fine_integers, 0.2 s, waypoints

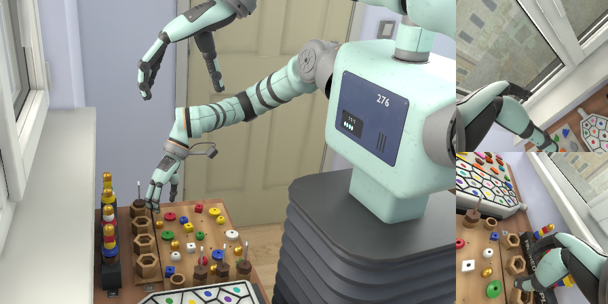R 427 -233 134, 0 -1 -100, 84 54 0, 44, tips 13 11 105, 20 67 105, 6 67 105. L 482 83 530, 0 0 -100, -100 0 0, 81, tips 13 10 103, 18 -89 104, 3 -90 105. Base. Camera 637 590 705, -36 -82 -45, -93 37 8
42671,-23276,13370,15063,27516,-54,4388,1277,1087,10482,2027,6748,10542,561,6722,10520,48211,8291,52992,-22222,22194,15,8060,1271,1033,10331,1782,-8907,10425,341,-8957,10524,0,0,0

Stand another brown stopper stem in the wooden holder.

41346,-18096,13415,14137,28111,-28,4368,1291,1050,10480,2029,6728,10541,565,6708,10519,48188,8290,53010,-22217,22194,2,8060,1271,1033,10331,1782,-8907,10425,341,-8956,10524,-8,0,1
